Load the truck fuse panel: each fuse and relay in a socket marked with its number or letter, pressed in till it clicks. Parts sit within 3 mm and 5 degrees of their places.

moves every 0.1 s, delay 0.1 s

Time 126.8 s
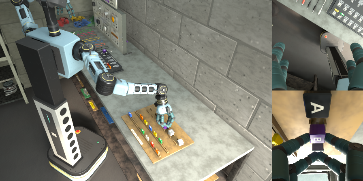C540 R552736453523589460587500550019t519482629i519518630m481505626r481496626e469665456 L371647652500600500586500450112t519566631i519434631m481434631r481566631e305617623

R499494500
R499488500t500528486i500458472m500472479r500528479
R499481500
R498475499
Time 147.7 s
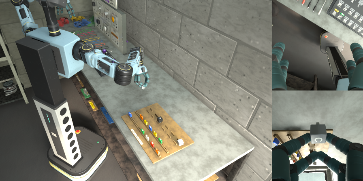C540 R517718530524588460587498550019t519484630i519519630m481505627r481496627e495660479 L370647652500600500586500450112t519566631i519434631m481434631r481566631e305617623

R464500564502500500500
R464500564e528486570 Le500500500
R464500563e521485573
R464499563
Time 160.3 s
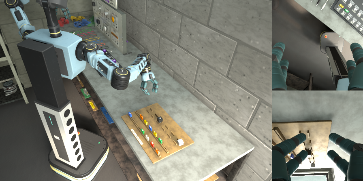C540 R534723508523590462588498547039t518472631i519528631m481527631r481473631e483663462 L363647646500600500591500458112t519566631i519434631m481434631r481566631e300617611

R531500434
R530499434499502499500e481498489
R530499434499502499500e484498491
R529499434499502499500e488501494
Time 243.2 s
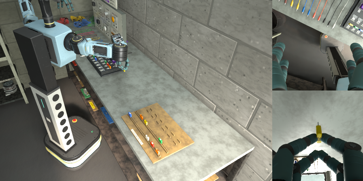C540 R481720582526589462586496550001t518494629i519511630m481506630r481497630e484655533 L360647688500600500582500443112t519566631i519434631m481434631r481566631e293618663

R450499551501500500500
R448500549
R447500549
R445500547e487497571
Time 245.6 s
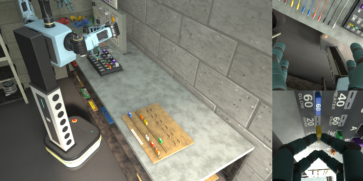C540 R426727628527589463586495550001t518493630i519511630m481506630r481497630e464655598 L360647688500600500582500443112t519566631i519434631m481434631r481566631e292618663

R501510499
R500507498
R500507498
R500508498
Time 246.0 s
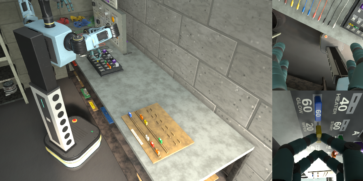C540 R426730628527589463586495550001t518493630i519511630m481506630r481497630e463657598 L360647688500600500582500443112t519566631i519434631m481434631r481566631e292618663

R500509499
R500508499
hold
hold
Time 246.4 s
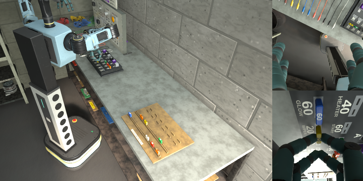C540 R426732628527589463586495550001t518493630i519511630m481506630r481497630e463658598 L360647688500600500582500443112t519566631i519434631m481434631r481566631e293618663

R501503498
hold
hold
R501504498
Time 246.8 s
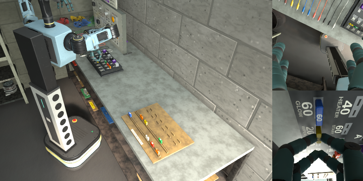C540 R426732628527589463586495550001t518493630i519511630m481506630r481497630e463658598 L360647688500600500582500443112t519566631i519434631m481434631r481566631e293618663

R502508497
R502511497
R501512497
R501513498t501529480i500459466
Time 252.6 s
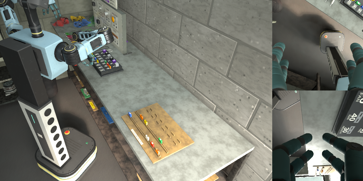C540 R415722595530589466582495558017t519483631i519516631m481516631r481484631e456652568 L344647649500600500587500450112t519566631i519434631m481434631r481566631e279618619

hold
hold
hold
R506499495t500494500i500506500m500506500r500493500
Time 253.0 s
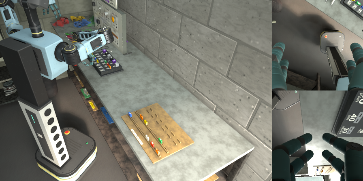C540 R415722595530589465582495558017t519483631i519516631m481516631r481484631e456652568 L345647650500600500587500450112t519566631i519434631m481434631r481566631e279618619

R513500492
R523500487
R532500482m500503500
R542500475
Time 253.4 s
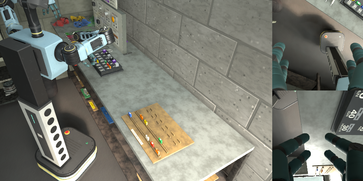C540 R420722593530589466582495558028t519477631i519522631m481522631r481478631e462652563 L344647650500600500587500450112t519566631i519434631m481434631r481566631e280618619

R549500469500501500500
R555500465e534494451
R557499462499501500500
R557499460
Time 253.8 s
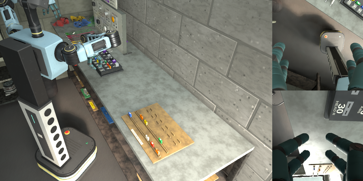C540 R437723583529589466582495557029t519477631i519522631m481523631r481477631e473650548 L345647650500600500587500450112t519566631i519434631m481434631r481566631e279618619

R556500458499501500500
R555500456
R555500455499501500500
R553500454
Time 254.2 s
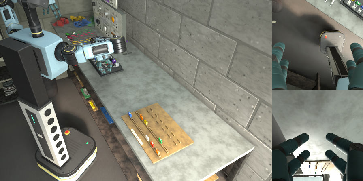C540 R456723570528589465583496556029t519477631i519522631m481523631r481477631e481651525 L345647650500600500587500450112t519566631i519434631m481434631r481566631e279618619

R552500452499501500500
R550500451
R549500449
R548500448
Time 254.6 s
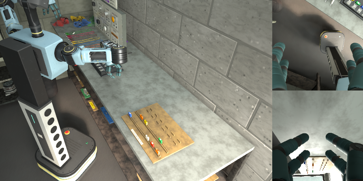C540 R474723555527590465583497556029t519477631i519522631m481523631r481477631e481656500 L345647649500600500587500450112t519566631i519434631m481434631r481566631e279618619

R546500446499501499500
R544500445
R543499443499501500500e468520445
R541499442
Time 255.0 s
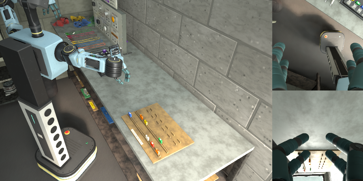C540 R489723537527590464584497555029t519477631i519522631m481523631r481477631e472662479 L345647649500600500587500450112t519566631i519434631m481434631r481566631e279618619

R539499441
R537500440499501499500
R536500438e466509468
R534500437499501499500e467507472
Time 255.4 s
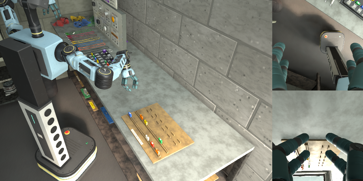C540 R503723518526590464584498554029t519477631i519522631m481523631r481477631e460667465 L345647649500600500587500450112t519566631i519434631m481434631r481566631e280618619

R532499436e469505476
R530499435498501500500e472504480
R528499434e474503483
R526499434e475502485
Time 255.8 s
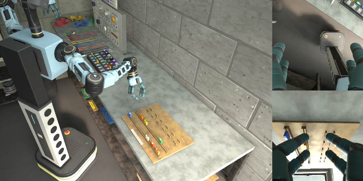C540 R514723497525590463585498553029t519477631i519522631m481523631r481477631e451668457 L345647649500600500587500450112t519566631i519434631m481434631r481566631e280618619

R524499433499501499500
R522499432
R519499432
R517499431499501500500e485501493
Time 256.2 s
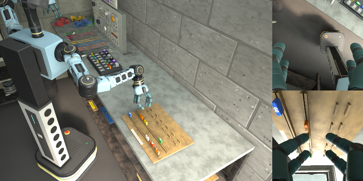C540 R522723475524590463585499553029t519477631i519522631m481523631r481477631e444668454 L345647649500600500587500450112t519566631i519434631m481434631r481566631e280618619

R516499431
R515499430
R513499430
R511500431499501499500
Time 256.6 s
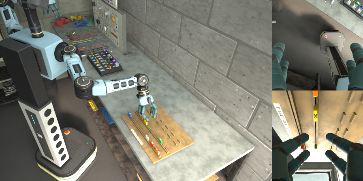C540 R528724452523590462585499552029t519477631i519522631m481523631r481477631e441668452 L345647649500600500587500450112t519566631i519434631m481434631r481566631e280618619

R509501432
R507504438
R505508445
R503512456499500500500e508507505
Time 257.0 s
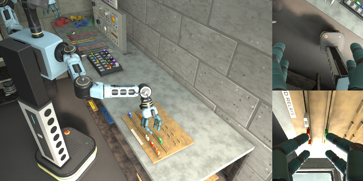C540 R531725431523590462586499551029t519477631i519522631m481523631r481477631e442668453 L345647649500600500587500450112t519566631i519434631m481434631r481566631e280618619

R502515467
R501515480499501500500
R500514490
R500508496
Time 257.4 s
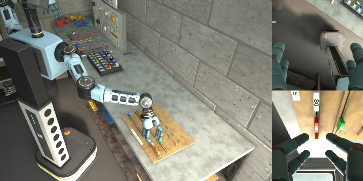C540 R532730420523590462586500551029t519477631i519522631m481523631r481477631e445670455 L345647649500600500587500450112t519566631i519434631m481434631r481566631e280618619

hold
hold
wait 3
R498499501
hold
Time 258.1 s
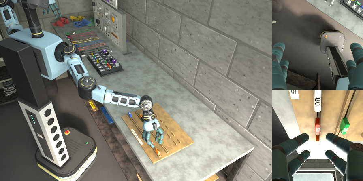C540 R532732419523589461586500550029t519477631i519522631m481523631r481477631e445671455 L345647649500600500587500450112t519566631i519434631m481434631r481566631e280618619

R497499501
hold
hold
hold
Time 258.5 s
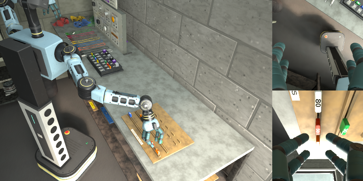C540 R532732420523589461586500550029t519477631i519522631m481523631r481477631e445671454 L345647649500600500587500450112t519566631i519434631m481434631r481566631e280618619

R499505501t500504501i500494500m500495500r500505500
R500511501500501499500
R500513501t500505500i500494500m500495500r500505500
R500511500t500506500i500494500m500495500r500505500
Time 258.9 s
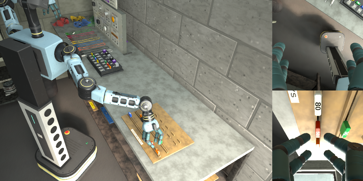C540 R532735420523589461587500550020t519481632i519517631m481519631r481481631e445672455 L345647649500600500587500450112t519566631i519434631m481434631r481566631e280618619

R499507500t500506500i500494500m500495500r500505500
Rt500506500i500494500m500495500r500505500
Rt500506500i500494500m500495500r500505500
Rt500506500i500494500m500495500r500505500
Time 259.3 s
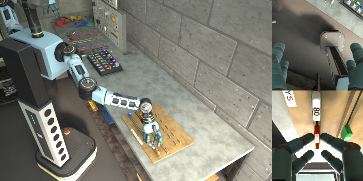C540 R532737420523589461587499550007t519488632i519511632m481513631r481487631e445672455 L345647649500600500587500450112t519566631i519434631m481434631r481566631e280618619

Rt500501500i500499500m500495500r500505500
Rt500500499m500495500r500505500
Ri500499499m500495500r500505500
R499498500t500503499i500495498m500499499r500502499
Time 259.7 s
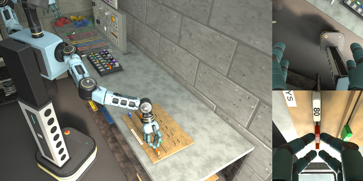C540 R532737420523589461587499550007t519488631i519511632m481508631r481492631e445672455 L345647649500600500587500450112t519566631i519434631m481434631r481566631e280618619

R499494500t500515493i500478489m500482490r500518490
R498488500t500526485i500463474m500467475r500533475
R498481500t500532478i500455461m500460464r500540464
R498475500
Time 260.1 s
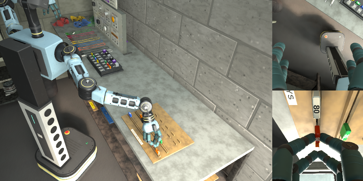C540 R532734420523589461587499550001t519491630i519509631m481505629r481495629e445671455 L345647649500600500587500450112t519566631i519434631m481434631r481566631e280618619

R499474500
R499477500t500530480
R499485499
hold
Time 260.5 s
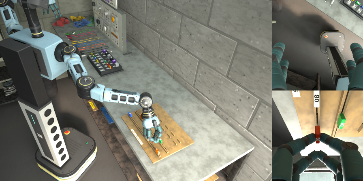C540 R532726420523589461587499550001t519491630i519509631m481505629r481495629e444669454 L345647649500600500587500450112t519566631i519434631m481434631r481566631e280618619

hold
R499498500
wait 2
R497493506
R496487513
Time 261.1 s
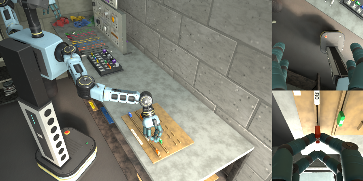C540 R532725420523589461587499550001t519491630i519509631m481505629r481495629e444668454 L345647649500600500587500450112t519566631i519434631m481434631r481566631e280618619

R493485526
R490486539
R486490551e485499494
R483494560e487501495
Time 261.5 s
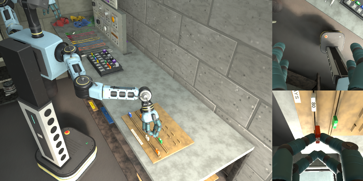C540 R530721429523589461587499550001t519491630i519509631m481505629r481495629e440667452 L345647649500600500587500450112t519566631i519434631m481434631r481566631e280618619

R481497564e491503497
R480499567
R479500567501500500500
R479500567
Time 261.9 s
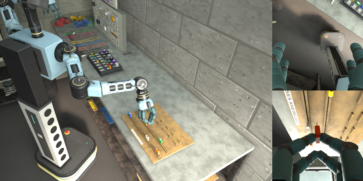C540 R524720451524589460587499550001t519491630i519509631m481505629r481495629e437667451 L345647649500600500587500450112t519566631i519434631m481434631r481566631e280618619

R478500566e507503503
R477500566i500456460e512503505
R476500566501500500500e515505507
R475500567
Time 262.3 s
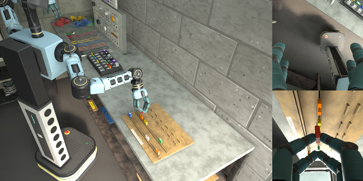C540 R516720473524589461587499550001t519491630i519509631m481505629r481495629e440668452 L345647649500600500587500450112t519566631i519434631m481434631r481566631e280618619

R474500566
R473500565
R473500565501500500500
R472500564e536490521
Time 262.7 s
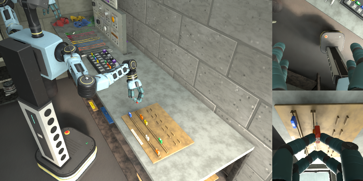C540 R508720495525589461587498550001t519491630i519509631m481505629r481495629e449667456 L345647649500600500587500450112t519566631i519434631m481434631r481566631e280618619

R471500564e539491526
R470500563
R469499563501499500500
R468499563
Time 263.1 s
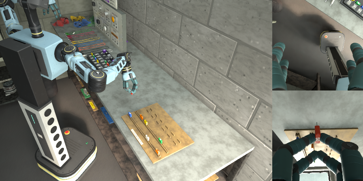C540 R499720516525589461586497550001t519491630i519509631m481505629r481495629e463664467 L345647649500600500587500450112t519566631i519434631m481434631r481566631e280618619

R467499562
R467500562
R466500562
R465500561
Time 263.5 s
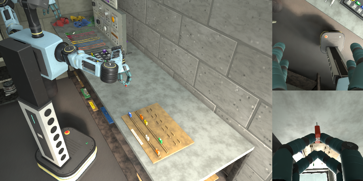C540 R488720537526588461586497551001t519491630i519509631m481505629r481495629e476660485 L345647649500600500587500450112t519566631i519434631m481434631r481566631e280618619

R464500561502500500500e523483570 Le500500500
R463500560t500529481i500456459
R463499560
R462499559
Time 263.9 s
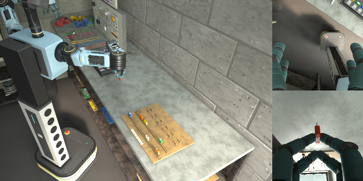C540 R476720557527589462586496551001t519491630i519509631m481505629r481495629e482655509 L345647649500600500587500450112t519566631i519434631m481434631r481566631e280618619

R461499559
R460499559
R459500558501500500500e484495571
R458500557
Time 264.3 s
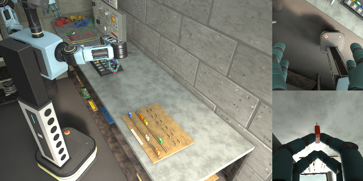C540 R464720577527589462586496551001t519491630i519509631m481505629r481495629e480653533 L345647649500600500587500450112t519566631i519434631m481434631r481566631e280618619

R458500557
R458499556502500500500
R457500555
R458500553
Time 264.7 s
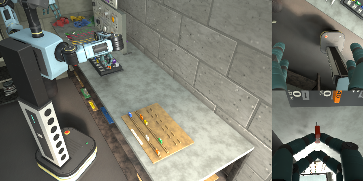C540 R450720596527589462586496551001t519491630i519509631m481505629r481495629e470654554 L345647650500600500587500450112t519566631i519434631m481434631r481566631e279618619

R461501548
R464502543501499500500e461503539
R470503535
R476505528
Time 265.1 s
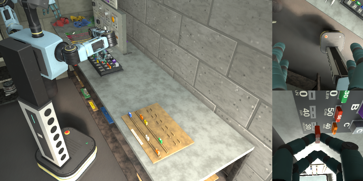C540 R437721612527589462586495551001t519491630i519509631m481505629r481495629e457656568 L345647650500600500587500450112t519566631i519434631m481434631r481566631e280618619

R484506519
R490507511
hold
R498502501
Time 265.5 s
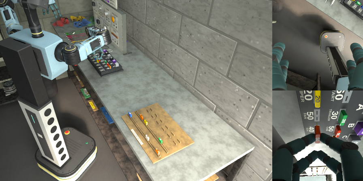C540 R431723618527589463586495551001t519491630i519509631m481505629r481495629e451657572 L344647650500600500587500450112t519566631i519434631m481434631r481566631e280618619

R500500500501500500500
R500500499
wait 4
R501499497
R502500497
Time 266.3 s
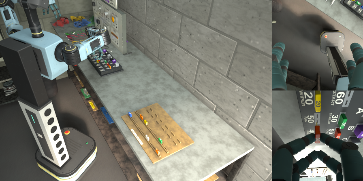C540 R431723619527589464586495551001t519491630i519509631m481505629r481495629e451657572 L345647650500600500587500450112t519566631i519434631m481434631r481566631e280618619

hold
R501500498
hold
hold
R501505499 Le500496502
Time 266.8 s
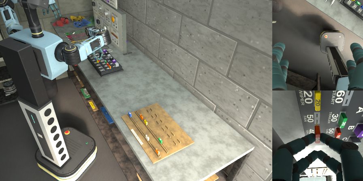C540 R431723618527589464586495551001t519491630i519509631m481505629r481495629e452657572 L345647650500600500587500450112t519566631i519434631m481434631r481566631e280618619

R501510499501499500500
R501515499
R501515499
R501512499
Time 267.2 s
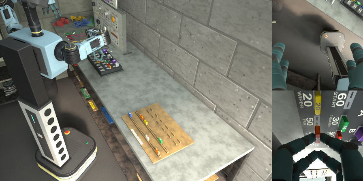C540 R432727618528589464585494552001t519491630i519509631m481505629r481495629e451659572 L344647650500600500587500450112t519566631i519434631m481434631r481566631e279617619

R501509499
R501508498t500529482i500455458
R500507498
R500508498
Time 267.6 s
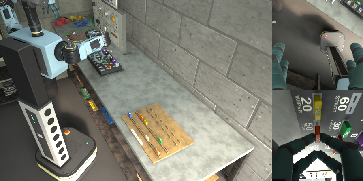C540 R432731618528589464585494552001t519491630i519509631m481505629r481495629e451660572 L344647650500600500587500450112t519566631i519434631m481434631r481566631e279617619

R500509498
hold
hold
hold
